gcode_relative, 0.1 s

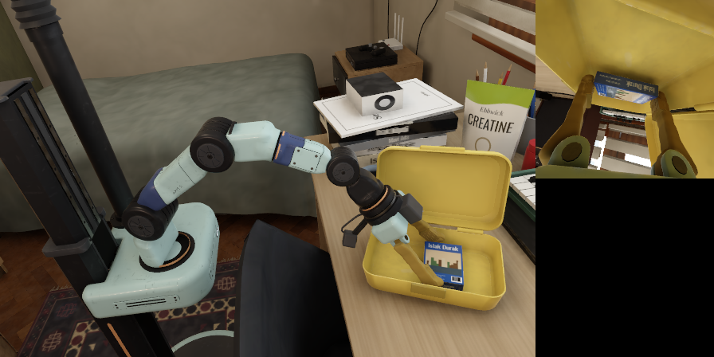R 551 -134 266, 59 -25 -77, 39 92 0, 88. Camera 337 -587 774, -6 83 -55, 99 -3 -15

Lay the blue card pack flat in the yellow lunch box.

G91 G1 X-0.2 Y-0.3 Z-3.1 A0.0 B0.0 C0.0 S78.0
